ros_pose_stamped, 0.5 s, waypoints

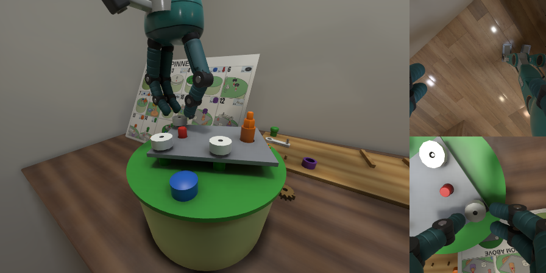R 420 -59 171, 0 0 -100, 83 56 0, 25, tips 0 -22 145, 12 20 146, -12 21 146. L 233 419 302, 1 0 -100, -1 -100 0, 112, tips 0 65 146, 12 -64 147, -12 -64 147. Base. Head -18 24. Camera 196 -29 217, 87 -28 -41, -31 -95 0
right_pose: {position: {x: 0.4204, y: -0.0587, z: 0.1707}, orientation: {x: -0.469, y: -0.883, z: 0.000, w: 0.003}}
right_gripper: {position: 0.0255}
right_thumb: {thumb_x: 0.0000, thumb_y: -0.0220, thumb_z: 0.1453}
right_index: {index_x: 0.0115, index_y: 0.0203, index_z: 0.1460}
right_middle: {middle_x: -0.0115, middle_y: 0.0208, middle_z: 0.1461}
left_pose: {position: {x: 0.2331, y: 0.4192, z: 0.3021}, orientation: {x: -1.000, y: 0.004, z: -0.007, w: 0.002}}
left_gripper: {position: 0.1124}
left_thumb: {thumb_x: 0.0000, thumb_y: 0.0655, thumb_z: 0.1458}
left_index: {index_x: 0.0115, index_y: -0.0639, index_z: 0.1469}
left_middle: {middle_x: -0.0115, middle_y: -0.0641, middle_z: 0.1468}
base: {forward: 0.0000, left: 0.0000, turn_left: 0.000}
head: {pan: -0.316, tilt: 0.421}

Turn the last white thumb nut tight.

right_pose: {position: {x: 0.4223, y: -0.0593, z: 0.1707}, orientation: {x: 0.102, y: -0.995, z: -0.004, w: 0.002}}
right_gripper: {position: 0.0248}
right_thumb: {thumb_x: 0.0000, thumb_y: -0.0212, thumb_z: 0.1452}
right_index: {index_x: 0.0115, index_y: 0.0194, index_z: 0.1459}
right_middle: {middle_x: -0.0115, middle_y: 0.0203, middle_z: 0.1461}
left_pose: {position: {x: 0.2333, y: 0.4197, z: 0.3009}, orientation: {x: -1.000, y: 0.000, z: 0.000, w: 0.002}}
left_thumb: {thumb_x: 0.0000, thumb_y: 0.0664, thumb_z: 0.1460}
left_index: {index_x: 0.0115, index_y: -0.0643, index_z: 0.1471}
left_middle: {middle_x: -0.0115, middle_y: -0.0645, middle_z: 0.1469}
base: {forward: -0.0001, left: 0.0001, turn_left: 0.000}
